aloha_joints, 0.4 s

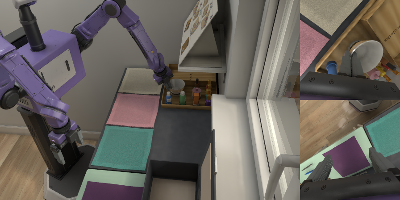R joints 170 0 -7 119 18 -59 8, 427 -285 999, 0 0 -100, 0 100 0, 94. L joints 138 7 -12 111 -37 -18 -6, 490 398 826, 19 27 -94, 56 76 33, 6. Torso joints 702. Base. Camera 1075 -710 1829, -41 63 -66, 87 49 -7
[2.405, 0.125, -0.206, 1.941, -0.637, -0.307, -0.106, 0.07, 2.959, -0.007, -0.118, 2.077, 0.314, -1.034, 0.139, 1.00, 0.702, 0.000, 0.000, 0.000]

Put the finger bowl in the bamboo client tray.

[2.370, 0.109, -0.211, 1.933, -0.644, -0.273, -0.099, 0.05, 2.960, -0.007, -0.118, 2.078, 0.313, -1.034, 0.139, 1.00, 0.702, 0.000, 0.000, 0.001]
